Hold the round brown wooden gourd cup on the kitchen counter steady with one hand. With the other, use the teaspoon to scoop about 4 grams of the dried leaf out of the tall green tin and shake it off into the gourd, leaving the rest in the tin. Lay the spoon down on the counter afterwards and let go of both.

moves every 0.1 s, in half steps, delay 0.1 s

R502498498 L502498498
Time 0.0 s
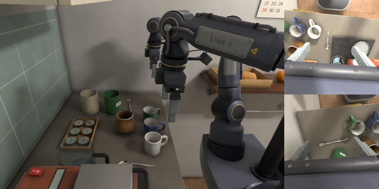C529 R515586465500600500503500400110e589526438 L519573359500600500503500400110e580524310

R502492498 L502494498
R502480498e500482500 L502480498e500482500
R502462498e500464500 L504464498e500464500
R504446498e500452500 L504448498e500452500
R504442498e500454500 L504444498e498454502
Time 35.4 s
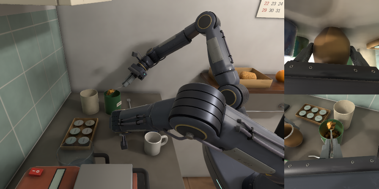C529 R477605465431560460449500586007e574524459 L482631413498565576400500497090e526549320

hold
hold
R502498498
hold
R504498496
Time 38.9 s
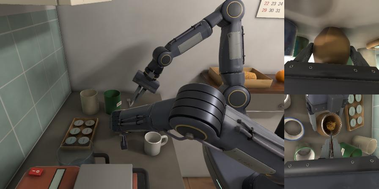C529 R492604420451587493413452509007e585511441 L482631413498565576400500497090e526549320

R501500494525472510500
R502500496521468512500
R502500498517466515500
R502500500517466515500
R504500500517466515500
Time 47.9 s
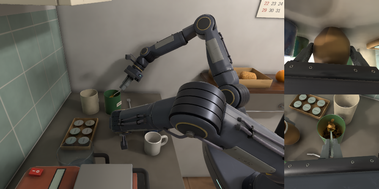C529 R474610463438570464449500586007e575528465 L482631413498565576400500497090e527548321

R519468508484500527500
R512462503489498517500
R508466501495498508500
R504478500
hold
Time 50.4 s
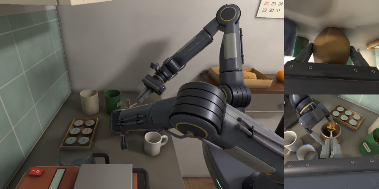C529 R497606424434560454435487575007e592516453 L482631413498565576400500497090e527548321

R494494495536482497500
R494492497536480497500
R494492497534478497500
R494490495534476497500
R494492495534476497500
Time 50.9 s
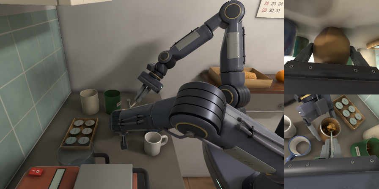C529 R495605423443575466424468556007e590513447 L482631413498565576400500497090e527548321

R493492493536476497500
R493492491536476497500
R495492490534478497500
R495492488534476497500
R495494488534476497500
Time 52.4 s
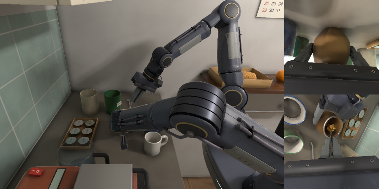C529 R491603419449586493422451461007e585513445 L482631413498565576400500497090e527548321

R502502498515470511500
R502506498511476509500
R502504498506484505500
R502462500
R502426500502498500500
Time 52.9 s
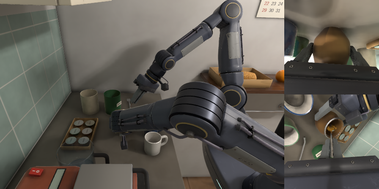C529 R491605419444582489439450439007e586513445 L482631413498565576400500497090e527548321

R504474498
R504544498e470514521
R500520498
R500454500
R506478497
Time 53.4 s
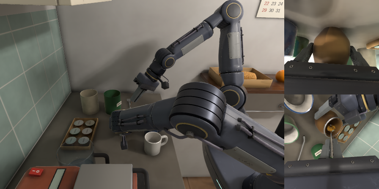C529 R491603419444583490439451438007e588513445 L482631413498565576400500497090e527549321

R506546497
R502546498
R500492496
R504472496
hold
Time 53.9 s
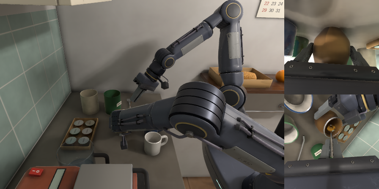C529 R490603419444582489439451438007e588513445 L482631413498565576400500497090e527548321

R502496500
hold
hold
hold
R504490498496506498500
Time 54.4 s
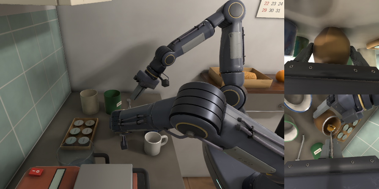C529 R491600419444582490439451438007e589512445 L482631413498565576400500497090e527548321

R506482499494514497500
R506472501489524493500
R506464503487530489500
R506462503485534487500
R503466506483534489500
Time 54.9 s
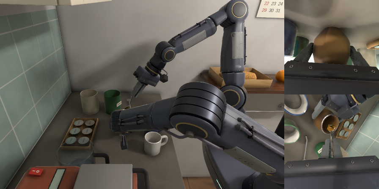C529 R491595420447584492428450451007e591512443 L482631413498565576400500497090e527549321

R497476514483536489500
R490484523483536491500
R486492527483534491500
R486494529483534493500
R486494529481536494500
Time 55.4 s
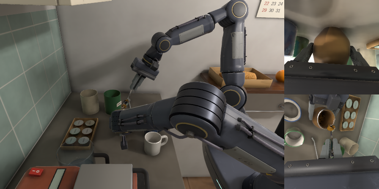C529 R490590424452588494414452483007e590512444 L482631413498565576400500497090e527549321

R488494527483534493500
R486496527483534491500
R486494527483534491500
R486494527481536492500
R486494525481536494500
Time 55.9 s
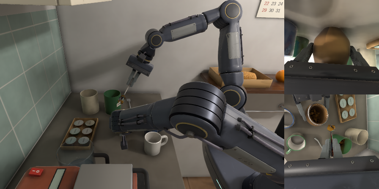C529 R486589432457590494411459519007e586513446 L482631413498565576400500497090e527548321

R486494527483536493500
R486492527483534493500
R486492527483534491500e477514516
R486494525481536492500
R486494525481536492500
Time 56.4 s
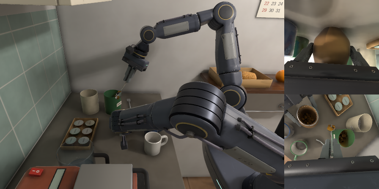C529 R482588439461592492420470551007e581515448 L482631413498565576400500497090e527548321

R486492525483534493500
R486492525483534493500
R486494523483534493500
R484494523481536492500
R484494525483534491500
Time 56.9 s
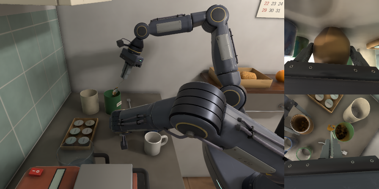C529 R478587446464593489438486577007e576518451 L482631413498565576400500497090e527548321

R482496530485530491500
R481500536489526491500
R478514542497518486500
R478530544506508481500
R480552530512502475500
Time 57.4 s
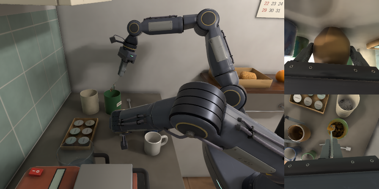C529 R473587455470595487459500591007e568523454 L482631413498565576400500497090e527548321

R485566509516500471500e420550501
R490572495516500471500
R492570495514500473500
R496560496510500481500
R500554496507500487500
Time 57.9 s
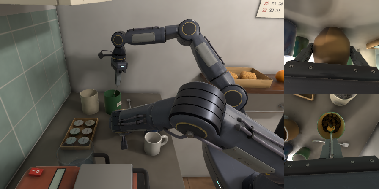C529 R469602459492600496460500592007e550534454 L482631413498565576400500497090e527548321

R502542496503500494500
R502532496502500496500
R502524498500500500500
R502522498498500502500
R500516498497500508500
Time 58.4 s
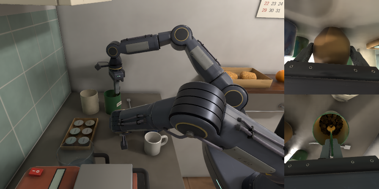C529 R468615459501600500460500592007e544539453 L482631413498565576400500497090e527548321

R498510496495500512500
R498506496493500517500
R497506494492500519500
R496508494492500519500
R496506494491500517500
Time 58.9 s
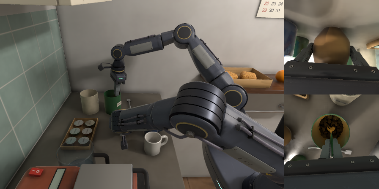C529 R467617458490599496460500592007e548537456 L482631413498565576400500497090e527548321

R498504496493500515500
R500500498493500515500
R504496498493500515500
R506490499493500513500
R506484499495500512500
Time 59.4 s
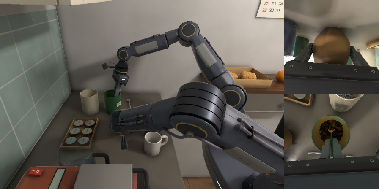C529 R466618458478597490460500592007e554535459 L482631413498565576400500497090e527549321

R506478499495500512500
R510478501493498515500e532490517
R512478503492498519500e540492521
R516482505486500527500
R521482506485500533500
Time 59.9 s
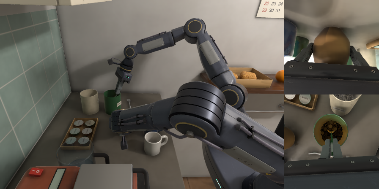C529 R467615459467593485460500591007e562532462 L482631413498565576400500497090e527548321

R523484508483500536500
R523486506483500536500
R523490506483500536500
R523492508483500536500
R521492508483500536500e568556566
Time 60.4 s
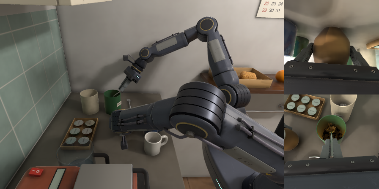C529 R473611461439574473460500592007e579532470 L482631413498565576400500497090e527549321

R523488508483500536500
R521476508485500533500
R519466506488500529500
R512462505492500519500
R510466501495500510500
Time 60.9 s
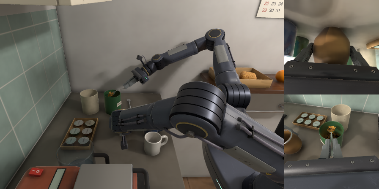C529 R478607463420549465460500592007e597546483 L482631413498565576400500497090e527548321

R506478497
hold
hold
hold
hold
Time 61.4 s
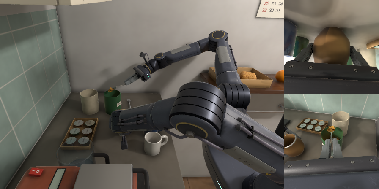C529 R479602463418545464460500592007e600547484 L482631413498565576400500497090e527549321

R507498489500498500500
R514498477500496500500
R524498456500492502500
R533498441498488502500
R538498430498486502500
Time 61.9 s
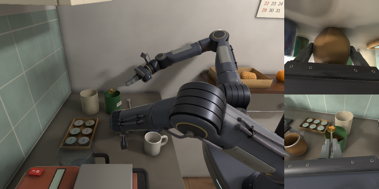C529 R481602459419545462457500590007e602547484 L482631413498565576400500497090e527549321

R542500422498486502500
R542500422498486504500
R543500420498486504500
R542502424498488502500
R538506428500490502500
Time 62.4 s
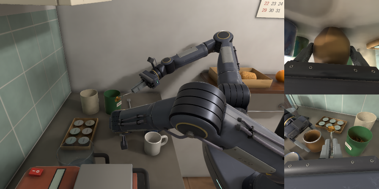C529 R490603440423542452447500585007e607548484 L482631413498565576400500497090e527549321

R533510435502494500500
R525510446506494499500
R517508460516494497500
R510506473526492496500
R503504484534490495500
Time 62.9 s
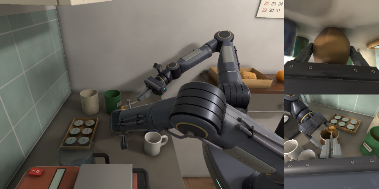C529 R497605425426545449442496581007e606545483 L482631413498565576400500497090e527549321

R499502490536490495500
R496498494538488495500e468426436
R496496494536484495500
R494494497534482495500
R494490497534478495500
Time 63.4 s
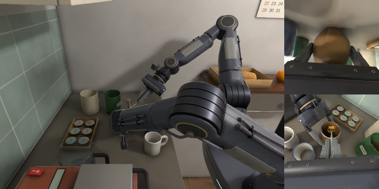C529 R497606423433561458434478572007e598527468 L482631413498565576400500497090e527548321

R492488497534478493500
R492490495534476493500
R493490493532478495500
R493490493532478495500
R493490491534476495500
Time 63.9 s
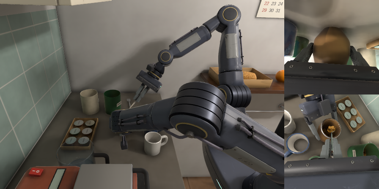C529 R494604422446577467419463546007e591517455 L482631413498565576400500497090e527548321

R493492491534476493500
R495494490532478493500
R495494488532478495500
R495494486532476495500
R495494486530476497500
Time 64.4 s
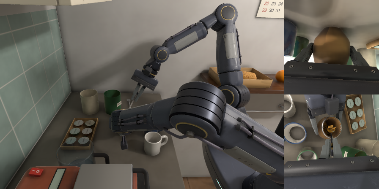C529 R492603420455587479411459520007e585517452 L482631413498565576400500497090e527548321

R497496488528474500500
R499498492524472504500
R502500496521468506500e493508509
R502500496517464509500
R502500498515464511500
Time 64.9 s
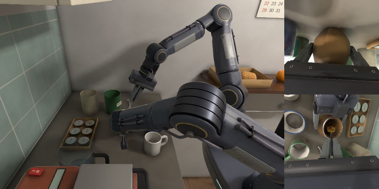C529 R490602418459591492411458484007e580518452 L482631413498565576400500497090e527548321

R504500498515464511500
R504500500515466511500
R502500500515464511500
R502500498513466511500
R504502498513470509500
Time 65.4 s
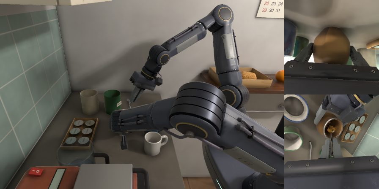C529 R490603418454588490425455452007e582518453 L482631413498565576400500497090e527549321

R504506498509476507500
R504502498506484505500
R502462500
R502426500
R504478498e504500502
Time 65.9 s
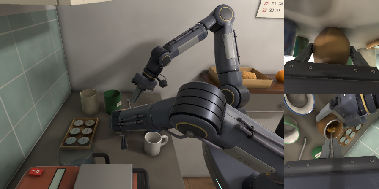C529 R490601418451586488438455436007e585517453 L482631413498565576400500497090e527548321

R504546498
R500520498
R502452498
R504478498
R504550498
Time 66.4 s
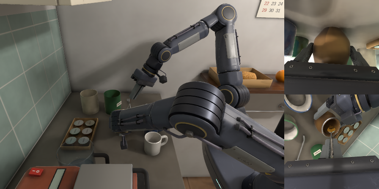C529 R490597418451586488437455436007e587516452 L482631413498565576400500497090e527548321

R502546498
R504494496500498500500
R506470497
R504484498
hold
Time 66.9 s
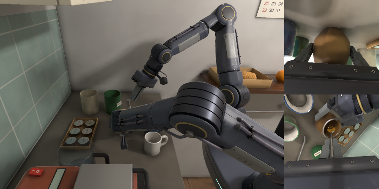C529 R491600418451586487438455436007e586517453 L482631413498565576400500497090e527548321

hold
hold
hold
hold
R504490500498508498500
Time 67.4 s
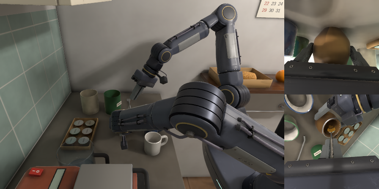C529 R490600418451586487438455436007e585517453 L482631413498565576400500497090e527548321

R504482502494516497500
R506470501489524493500
R506464501487532491500
R506462503487534489500
R504466506485536489500
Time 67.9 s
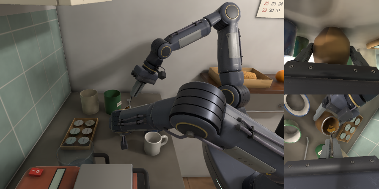C529 R491595419453588489427454449007e588515450 L482631413498565576400500497090e527548321

R497476514483536491500e499504506
R490486523483536493500
R486494529481534494500
R486494529481534494500
R486494529483536493500
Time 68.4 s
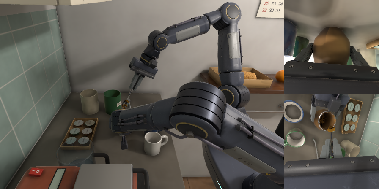C529 R490590423457590491413456479007e587515450 L482631413498565576400500497090e527549321

R486494529483536493500
R486494529481536494500
R488494527482534496500
R488494527484534495500
R486494527483534493500
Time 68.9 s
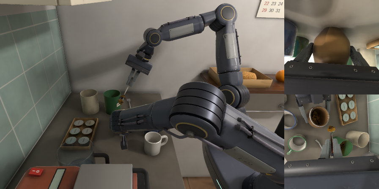C529 R486589431459590488410461518007e585517452 L482631413498565576400500497090e527548321

R486494527481536494500
R486494527481536494500
R488492527483534493500
R486492527483534493500
R486494525484536495500e485512515
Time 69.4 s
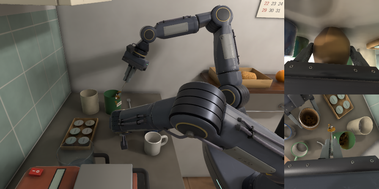C529 R482588439460591487419472551007e582519454 L482631413498565576400500497090e527548321

R486494525482536496500
R488494527481536494500
R486494525481534494500
R486494525483534493500
R486494525483534493500
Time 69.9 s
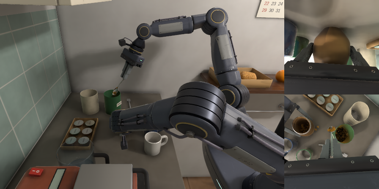C529 R478587446460591484438486577007e579521457 L482631413498565576400500497090e527548321

R484496529485532493500
R483500534489528491500
R479514540497518488500
R476530544505508484500
R478550530510502475500
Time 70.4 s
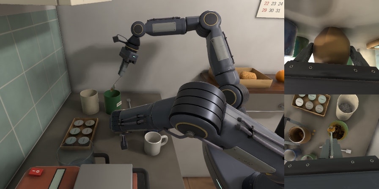C529 R474586454463591484458499591007e572525460 L482631413498565576400500497090e527548321

R485564511514500471500
R490572497516500471500e423546497
R494570495514500473500
R496562494510500479500
R497550494507500487500
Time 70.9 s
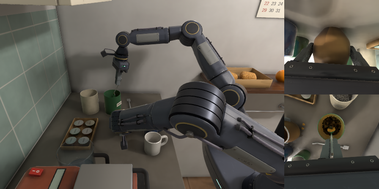C529 R468604459487599494460500592007e554536461 L482631413498565576400500497090e527548321

R500542496505500494500
R502532498
R502526498
R502522498498500502500
R500516498497500506500
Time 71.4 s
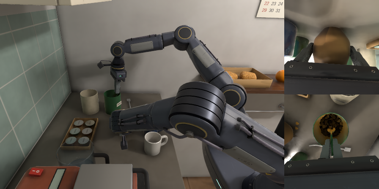C529 R468614459493600498460500592007e549540460 L482631413498565576400500497090e527548321

R500510498495500512500
R498506496493500517500
R496506494492500519500
R496508494491500517500
R498506496491500515500e520506520
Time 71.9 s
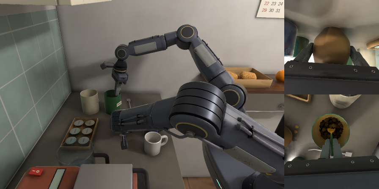C529 R467617458483598493460500592007e553539463 L482631413498565576400500497090e527548321

R497504494493500515500
R500500496495500512500
R502496496495500510500
R504490498495500510500
R506484499495500512500
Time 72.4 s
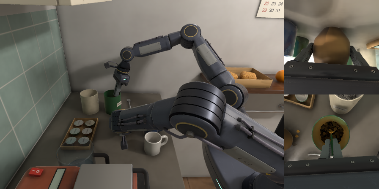C529 R466618458472595488460500592007e558539466 L482631413498565576400500497090e527548321

R508480501493500515500
R510478503492500519500
R514478505490500523500
R518480504488500527500
R521484506485498531500
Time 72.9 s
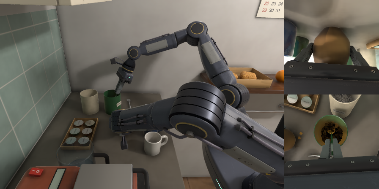C529 R468614459458589482460500592007e567536469 L482631413498565576400500497090e527548321

R523486508483498536500
R523488508483500538500e568530548
R523492508483500536500e569548554
R523492508483500536500e569566560
R523492508483500536500
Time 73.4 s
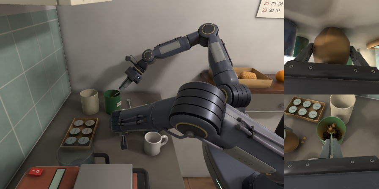C529 R473611461434569471460500592007e584540478 L482631413498565576400500497090e527548321

R523486508483500536500
R521476506485500533500
R518466504486500527500
R514462503492500519500
R510466501495498510500
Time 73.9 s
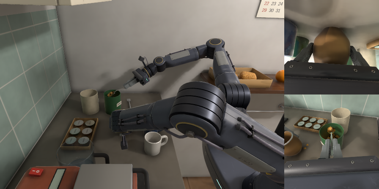C529 R478606463417543464460500592007e602559490 L482631413498565576400500497090e527548321

R504478498
R502490500498500502500
hold
hold
hold
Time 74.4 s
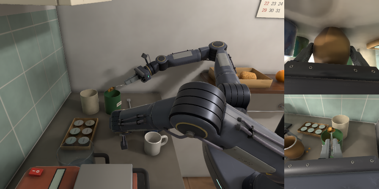C529 R479602464415538463460500592007e605562491 L482631413498565576400500497090e527549321

hold
hold
R509498487502498500500
R516498475500496500500
R526498454500492500500
